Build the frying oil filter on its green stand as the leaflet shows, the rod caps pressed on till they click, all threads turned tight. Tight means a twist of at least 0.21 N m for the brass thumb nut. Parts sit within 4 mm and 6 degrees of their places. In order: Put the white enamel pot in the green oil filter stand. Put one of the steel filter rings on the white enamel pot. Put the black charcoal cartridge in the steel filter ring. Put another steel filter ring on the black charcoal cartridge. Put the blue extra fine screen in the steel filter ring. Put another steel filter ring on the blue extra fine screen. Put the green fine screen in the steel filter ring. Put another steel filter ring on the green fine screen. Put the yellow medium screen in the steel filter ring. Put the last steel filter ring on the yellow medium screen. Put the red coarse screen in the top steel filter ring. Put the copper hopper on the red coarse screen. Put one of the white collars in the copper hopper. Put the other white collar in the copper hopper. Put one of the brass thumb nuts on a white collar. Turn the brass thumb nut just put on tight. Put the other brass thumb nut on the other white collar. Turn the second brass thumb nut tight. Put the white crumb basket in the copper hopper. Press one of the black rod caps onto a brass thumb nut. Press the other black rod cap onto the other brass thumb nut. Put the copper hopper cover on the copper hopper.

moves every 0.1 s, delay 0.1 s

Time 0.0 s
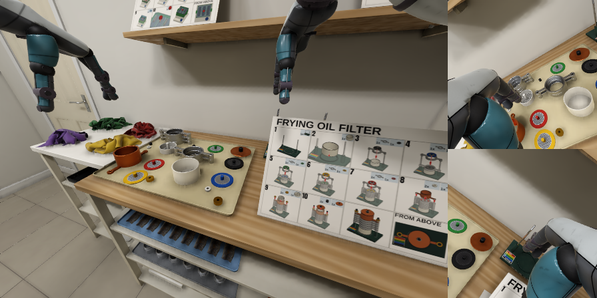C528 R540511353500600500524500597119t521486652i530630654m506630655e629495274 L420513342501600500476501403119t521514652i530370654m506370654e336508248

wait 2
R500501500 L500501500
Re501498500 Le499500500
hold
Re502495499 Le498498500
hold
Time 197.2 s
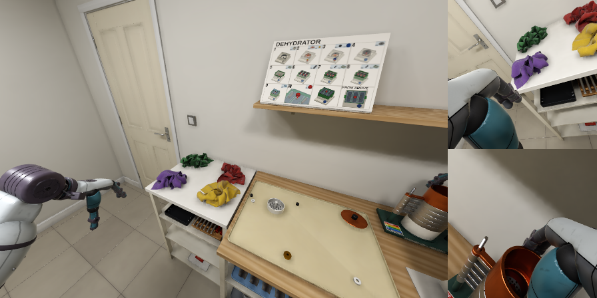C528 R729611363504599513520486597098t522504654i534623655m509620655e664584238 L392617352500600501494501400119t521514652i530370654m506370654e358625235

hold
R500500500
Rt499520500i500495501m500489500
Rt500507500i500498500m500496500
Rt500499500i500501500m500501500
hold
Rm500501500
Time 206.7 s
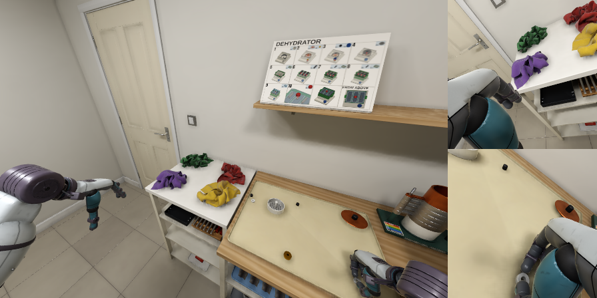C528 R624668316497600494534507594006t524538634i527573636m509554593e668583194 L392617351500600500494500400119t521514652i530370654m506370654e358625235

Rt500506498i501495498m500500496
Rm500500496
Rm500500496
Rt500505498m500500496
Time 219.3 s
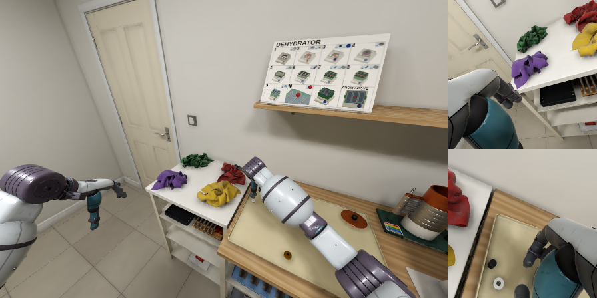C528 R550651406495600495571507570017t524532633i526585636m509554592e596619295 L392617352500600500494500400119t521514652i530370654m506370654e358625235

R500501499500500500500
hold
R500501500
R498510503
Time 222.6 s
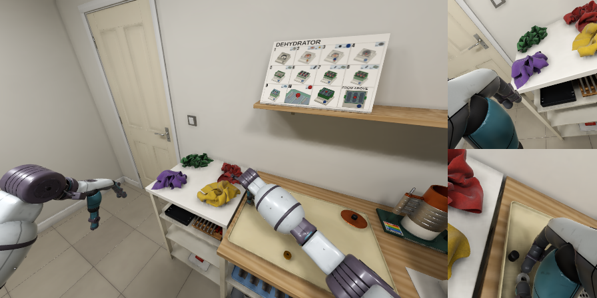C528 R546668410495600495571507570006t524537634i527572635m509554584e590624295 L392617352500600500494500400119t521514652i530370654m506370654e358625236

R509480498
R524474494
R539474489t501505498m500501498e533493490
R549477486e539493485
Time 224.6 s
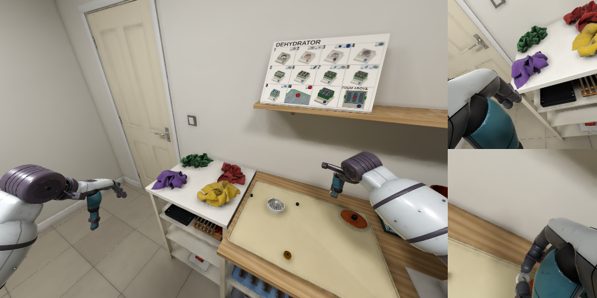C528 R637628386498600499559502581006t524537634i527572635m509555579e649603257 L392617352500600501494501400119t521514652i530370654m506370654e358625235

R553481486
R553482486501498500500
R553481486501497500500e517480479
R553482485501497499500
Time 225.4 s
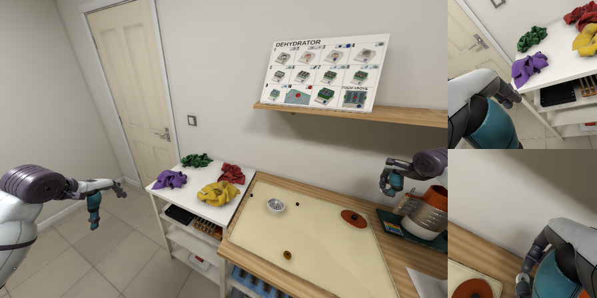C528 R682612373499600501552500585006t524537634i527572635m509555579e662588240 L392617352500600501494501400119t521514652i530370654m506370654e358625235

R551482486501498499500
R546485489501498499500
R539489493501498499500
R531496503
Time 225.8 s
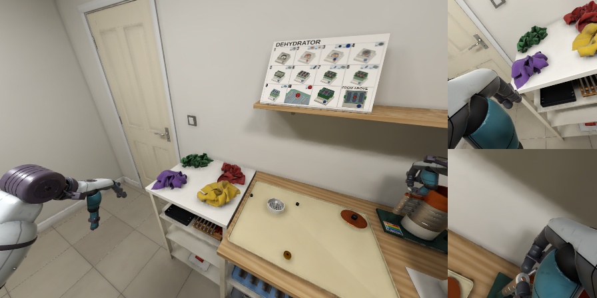C528 R699607369500600502549499587006t524537634i527572635m509555579e664584238 L392617352500600501494501400119t521514652i530370654m506370654e358625236

R526502512
R519507519
R513509519
R506506513
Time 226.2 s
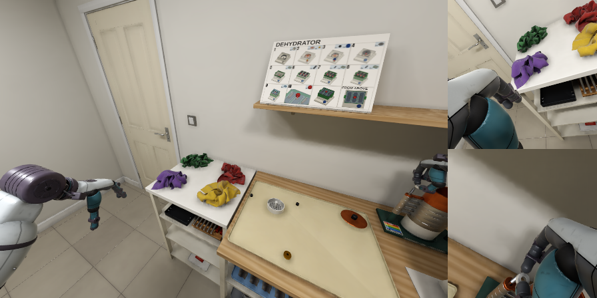C528 R709608375500600502549499587006t524537634i527572635m509555579e662583246 L392617352500600500494500400119t521514652i530370654m506370654e358625235

R502502505500500499500
hold
hold
hold
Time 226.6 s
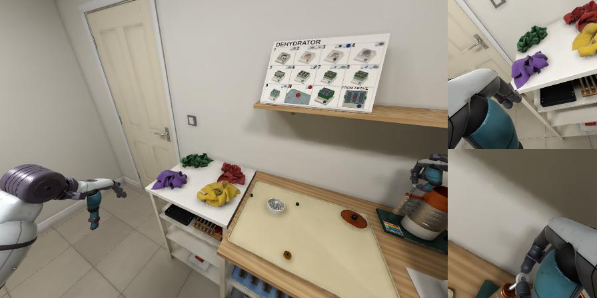C528 R710608376500600502549498587006t524537634i527572635m509555579e661583248 L392617352500600501494501400119t521514652i530370654m506370654e358625236

hold
hold
hold
R500505500
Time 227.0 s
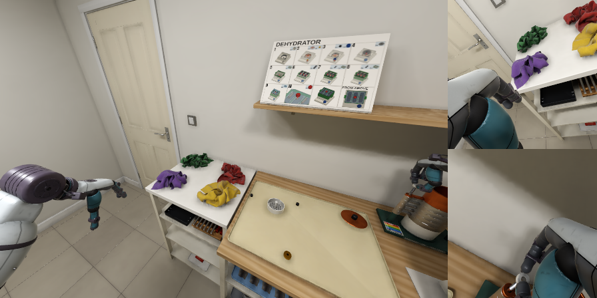C528 R710609376501600502549498587006t524537634i527572635m509555579e661583248 L392617352500600500494500400119t521514652i530370654m506370654e358625235

R500509500499500500500
R500511500498500501500
R500508501498500501500
R500505500
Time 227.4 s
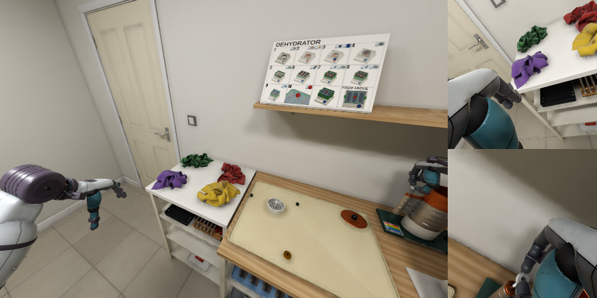C528 R710612376500600500549500587006t524537634i527572635m509555579e661584249 L392617352500600500494500400119t521514652i530370654m506370654e358625235

Re501497499
hold
hold
hold
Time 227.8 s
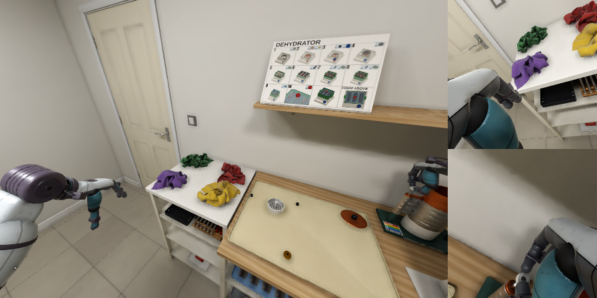C528 R710613377500600500549500587006t524537634i527573635m509555579e661584249 L392617352500600500494500400119t521514652i530370654m506370654e359625236

hold
hold
R500504500499500501500
R500508500498500501500
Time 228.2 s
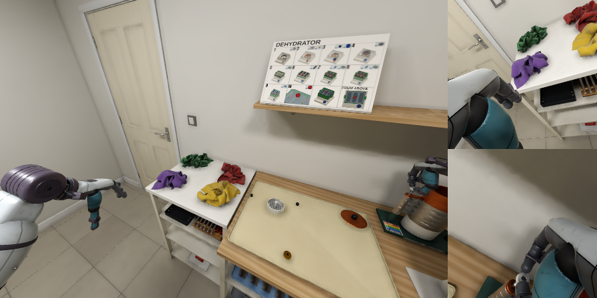C528 R710613376500600499549501587006t524537634i527573635m509555579e661584249 L392617352500600500494500400119t521514652i530370654m506370654e358625236

R500513501497500502500
R500515501496500502500
R500514501
R500510500
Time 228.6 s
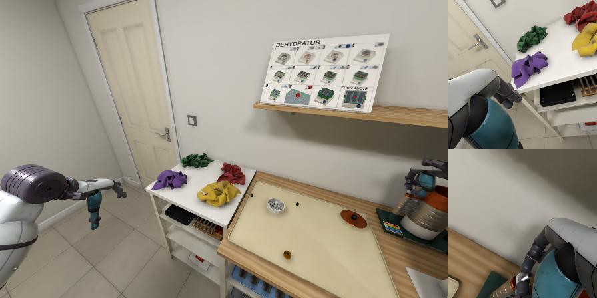C528 R710618376497600495549506587006t524538634i527573636m509555579e660584251 L392617352500600500494500400119t521514652i530370654m506370654e358625236

R501505500
R500502500500500500500
R500501500
hold
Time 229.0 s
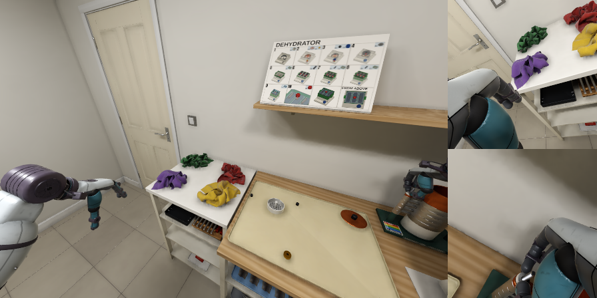C528 R710620377497600494549506587006t524538633i527573636m509555579e659585252 L392617352500600501494501400119t521514652i530370654m506370654e359625236

hold
Rt500503499i500498500
Rt500500501i500499500
Rt500499500i500501500
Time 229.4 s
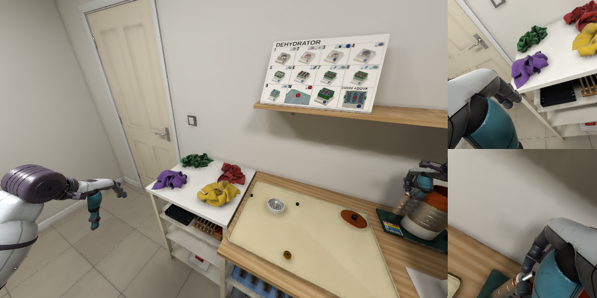C528 R710620377497600494549506587006t524538633i527573636m509555579e659585252 L392618352500600500494500400119t521514652i530370654m506370654e359625236

hold
Rt500498500i500502500
hold
Rt500494500i499506500m500500501
Ri499508500m500499506
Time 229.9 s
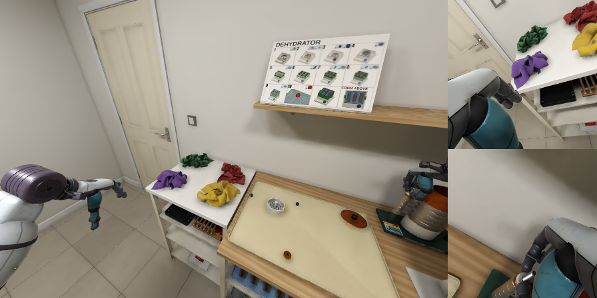C528 R710620376497600494549506587009t524535634i527575636m509555579e659585252 L392617352500600500494500400119t521514652i530370654m506370654e358625236

Rt500498500m500498509
Rt500501500m500499509
Rt501502500m500500507
Rt500501500
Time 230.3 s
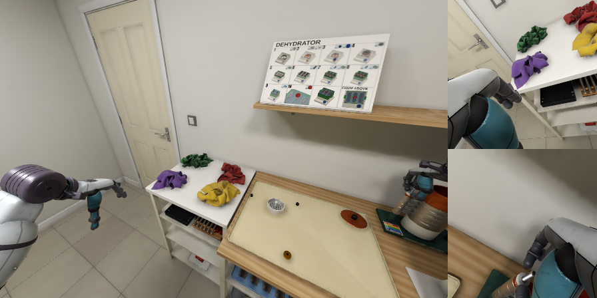C528 R710620377497600494549506587015t524533633i526582636m509554589e659585252 L392617352500600500494500400119t521514652i530370654m506370654e359625236

Rt500501500m500501503
hold
hold
R500491500501500499500
R499482499502500499500
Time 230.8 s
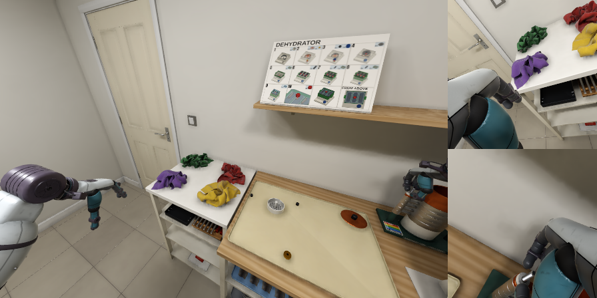C528 R710620377497600494549506587015t524533633i526582636m509555593e659585252 L392617352500600500494500400119t521514652i530370654m506370654e358625236

R498474495503500498500
R495475489503500499500
R490478480
R487482473501500500500
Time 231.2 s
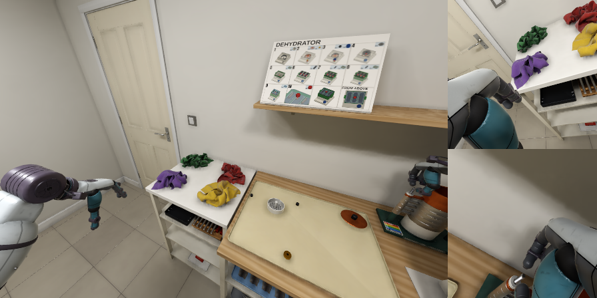C528 R709610374499600499549502587015t524533633i526583636m509555593e661583248 L392618352500600500494500400119t521514652i530370654m506370654e359625236

R487487474
R489491479
R494496489
R498499497
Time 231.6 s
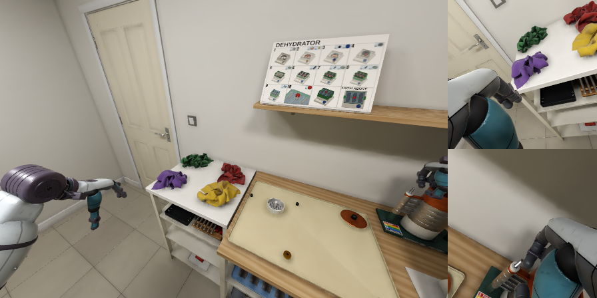C528 R704605364500600499549501587015t524533633i526583636m509555593e666582235 L392617352500600501494501400119t521514652i530370654m506370654e359625236

hold
hold
hold
Rt500499501i500502502m500500501
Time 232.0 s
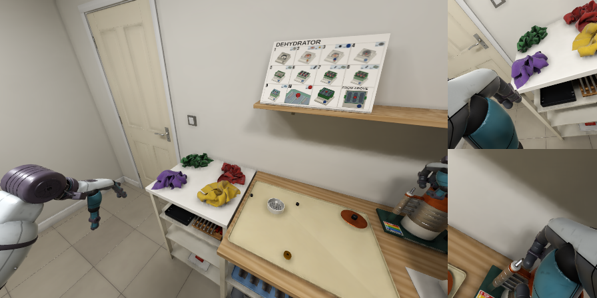C528 R704605364499600499549501587015t524533633i526583636m509555593e666582235 L392617352500600500494500400119t521514652i530370654m506370654e358625235

Rt501492510i500511512m499501514
R500500500t501477518i501529518m498518541
Rt499464517i506539514m499545555
Rt499468509i507528505m501570542
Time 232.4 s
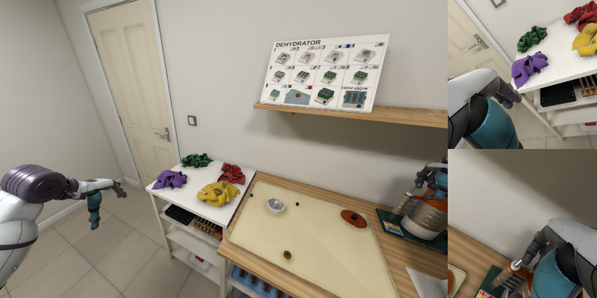C528 R704605364499600499549501587046t525517649i526606653m507563625e666582235 L392617352500600500494500400119t521514652i530370654m506370654e359625236

Rt498478501i506512500m502548519
Rt498490498i503506498m502527501
Rt498494498i502504499m501512499
Ri501503499
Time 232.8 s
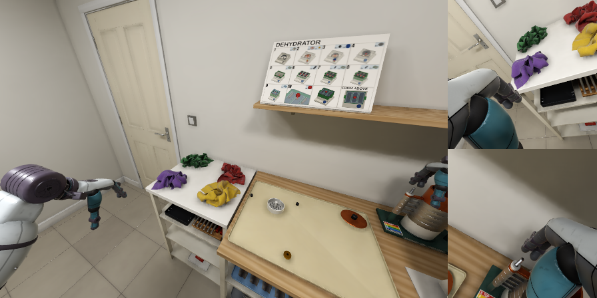C528 R704605364499600499549501587116t522489653i533628654m509623654e666582235 L392617352500600500494500400119t521514652i530370654m506370654e358625236

hold
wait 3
R499498499t500503501i500499501m500499500
R496490496t500510502i500493501m500496500
R491481492t500513501i500489501m500492500e505490491
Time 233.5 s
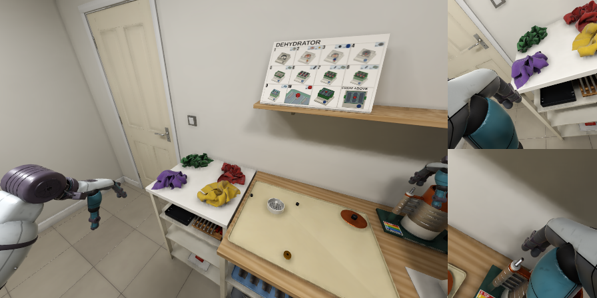C528 R704605364499600499549501587119t522486652i534630654m509630654e666582235 L392617352500600500494500400119t521514652i530370654m506370654e358625236

R480477482500498500500t500513501i500490500m500490500
R471479473500496500500t499511500i500494498m500490500
R465484468500490500500t499510500i500495499m500490500
R464489467499485501500t500511500i500493500m500489500
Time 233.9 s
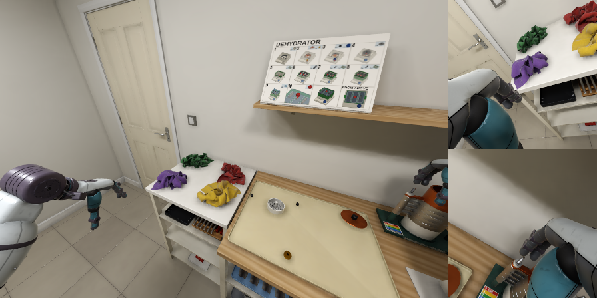C528 R697597358500600499547501588095t522502654i534616655m509619654e668578227 L392617352500600500494500400119t521514652i530370654m506370654e358625235

R462494465499482502500t500511500i500491500m500489500
R459496463499483502500t500510500i500489500m500489500
R457499461499484501500t500509500i500489500m500489500
R456502460499485501500t500508500i500489500m500489500
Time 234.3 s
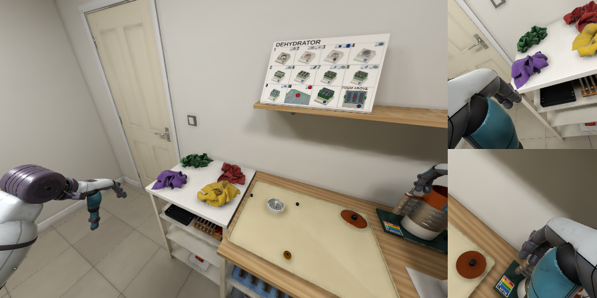C528 R681594344501600498527501596069t521516653i534605655m509605654e671570209 L392617352500600500494501400119t521514652i530370654m506370654e358625235

R457508461499484502500t500508500i500490500m500489500
R458513462499484502500t500507500i500494500m500495500
R460521464499484502500t500502500i500495500m500495500
R462528466500484502500t500498500i500499500m500500501e491442471
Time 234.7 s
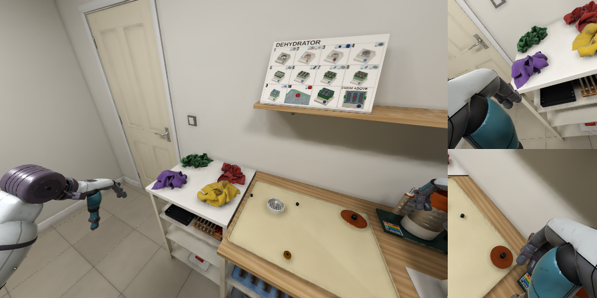C528 R664597328502600497505502600047t521525654i534593655m509592654e672551191 L392617352500600501494501400119t521514652i530370654m506370654e359625236

R466536470500484502500t500504499i500497500m500497500
R470542473500484502500t500501500i500498500m500499500
R474543476500484502500t500503499m500497499
R477549479499484502500t501508499i500496499m500495499
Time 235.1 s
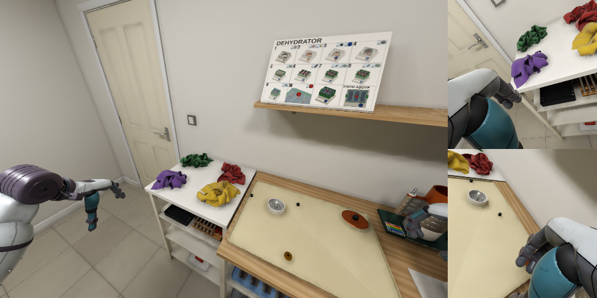C528 R650609314502600497483503599042t521528653i534590655m509589655e669532180 L392616350500600501494501400119t521514652i530370654m506370654e358624234

R480550481499483501500t500501500i500499500m500499500
R481547484500483501500t500498500
R483544485500486500500
R484543486499490500500t500498500
